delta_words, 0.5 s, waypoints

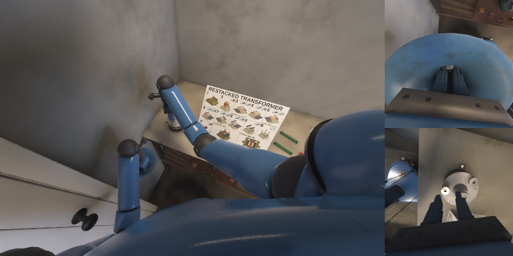R -116 651 502, 0 100 0, 0 0 100, 32. L -249 745 240, 0 100 0, 92 0 -40, 14. Base. Head -17 57. Camera 798, 0 84 54, 100 0 0

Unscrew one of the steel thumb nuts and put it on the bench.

R left 2 down 23 near 10 ccw 30 L up 1 open 4 B500500500
